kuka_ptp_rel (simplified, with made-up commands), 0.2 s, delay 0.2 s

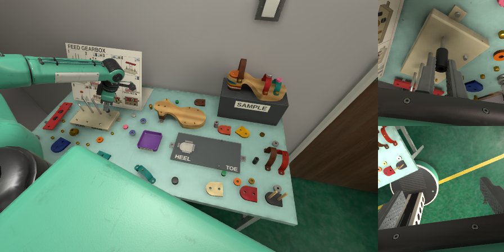R joints 147 61 -121 97 -62 108 -147, 491 -418 522, 0 0 -100, 0 -100 0, 110. L joints 93 77 -119 93 72 -84 -34, 447 637 85, -24 37 -90, -82 -57 -1, 16. Torso joints 679. Base. Head 27 52. Camera 115 29 664, 55 28 -79, 46 -89 0

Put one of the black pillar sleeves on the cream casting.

R: PTP_REL {A1 -0.08, A2 -0.25, A3 0.01, A4 -0.02, A5 0.09, A6 -0.10, A7 0.15}
L: PTP_REL {A1 -0.87, A2 -0.52, A3 -0.13, A4 -0.85, A5 0.12, A6 1.03, A7 -0.03}
L: GRIP(0.0)
SET_base({forward 0.5, left 0.4, turn_left 0.03})
